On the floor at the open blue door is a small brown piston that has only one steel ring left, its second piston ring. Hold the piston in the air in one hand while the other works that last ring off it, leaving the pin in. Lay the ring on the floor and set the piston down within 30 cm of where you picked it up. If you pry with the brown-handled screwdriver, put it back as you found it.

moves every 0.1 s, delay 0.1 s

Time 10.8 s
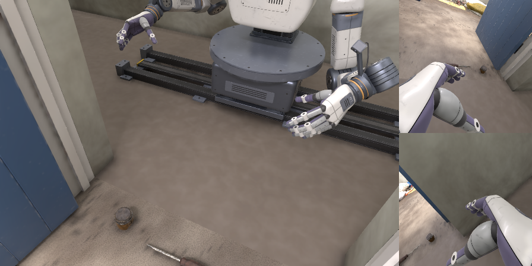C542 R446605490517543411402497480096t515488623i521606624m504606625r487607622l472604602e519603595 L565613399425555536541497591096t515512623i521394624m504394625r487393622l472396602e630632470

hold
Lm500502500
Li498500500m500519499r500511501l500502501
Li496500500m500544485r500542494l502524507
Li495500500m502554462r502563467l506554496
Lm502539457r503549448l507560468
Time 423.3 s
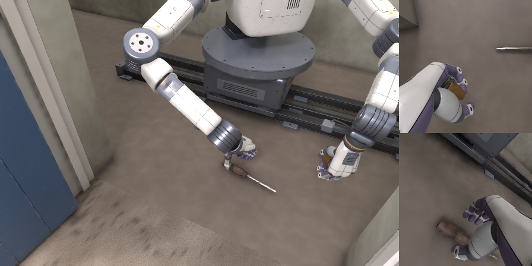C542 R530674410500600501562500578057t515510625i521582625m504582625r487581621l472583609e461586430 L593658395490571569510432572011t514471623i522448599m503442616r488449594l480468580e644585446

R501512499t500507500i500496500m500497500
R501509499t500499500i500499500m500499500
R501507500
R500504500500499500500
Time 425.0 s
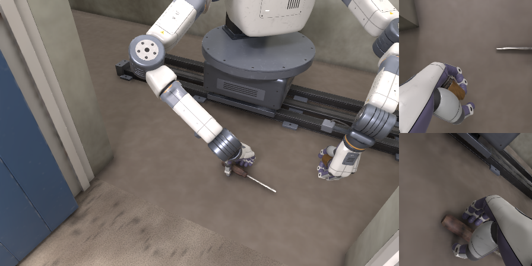C542 R530681410500600500561500579051t515513625i521580626m504580625r487581621l472583609e464590430 L593658395490571569510432572011t514471623i522448599m503442616r488449594l480468580e644585446

hold
hold
Rt500505500i500495500m500495500r500495500l500495500
hold
R500499500501500500500t500505500i500495500m500495500r500495500l500495500
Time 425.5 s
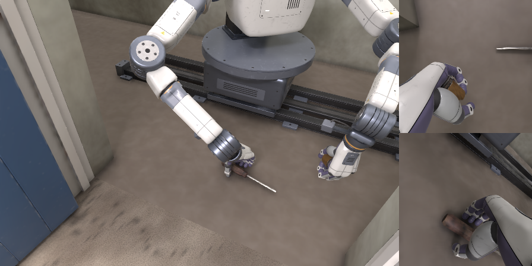C542 R530682410500600500561500579049t515514625i521579626m504579625r487580621l472582609e464591430 L593658395490571569510432572011t514471623i522448599m503442616r488449594l480468580e644585446

Rt500504500i500494500m500495500r500495500l500495500
Rt500504500i500494500m500495500r500495500l500495500
Rt500504500i500494500m500495500r500495500l500495500
Rt500505500i500494500m500495500r500495500l500495500
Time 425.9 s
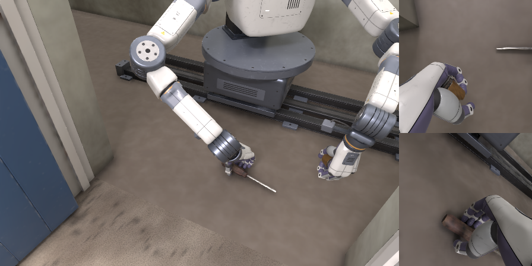C542 R530682410500600501561500579036t515520625i521571626m504572625r487573621l472574609e465591429 L593658395490571569510432572011t514471623i522448599m503442616r488449594l480468580e644585446

Rt500505500i500494500m500495500r500495500l500495500
Rt500505500i500494500m500495500r500495500l500495500
Rt500505500i500494500m500495500r500495500l500495500
Rt500501500i500499500m500495500r500495500l500495500
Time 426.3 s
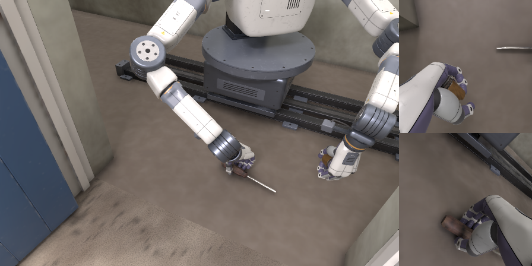C542 R530682410500600501561500579024t515526625i521564626m504566625r488567621l472568609e465591429 L593658395490571569510432572011t514471623i522448599m503442616r488449594l480468580e644585446

Rm500495499r500495500l500495500
Rt500511497i500493498m500498499r500493500l500494500
Rt501520494i500489496m500497498
Rt502527491i500486495m500496497r500497499
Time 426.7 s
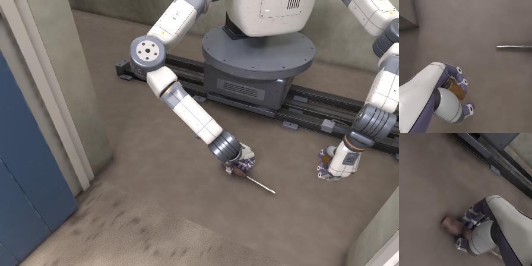C542 R530682410500600501561500579022t515525625i521562626m504562626r487560622l472561609e465591429 L593658395490571569510432572011t514471623i522448599m503442616r488449594l480468580e644585446

Rt501525492m500495498r501496498
Ri499485495
Rr501497499
Rr500497499
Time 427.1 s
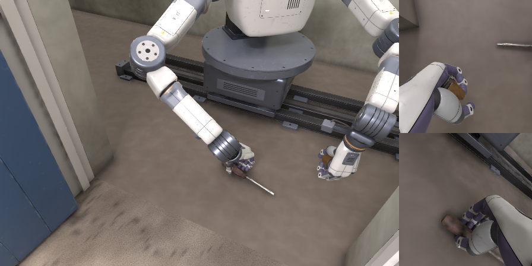C542 R530682410500600501561500579020t516527624i521562626m504562625r488560622l472559609e465591429 L593658395490571569510432572011t514471623i522448599m503442616r488449594l480468580e644585446

R500494500
R501484500
R501472499499501500500
R501461498500502500500e487479500
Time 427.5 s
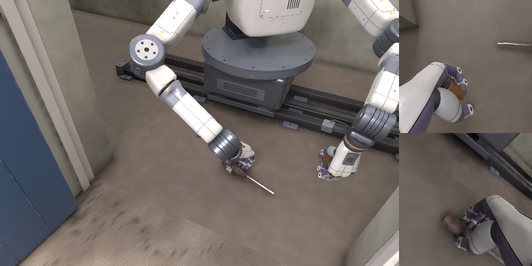C542 R530679410500600501561500579020t516528624i520563626m504562625r487560622l472559609e464589430 L593658395490571569510432572011t514471623i522448599m503442616r488449594l480468580e644585446

R502466497500506502500
R506480494500512505500
R507495493500516506500
R508498492500517506500
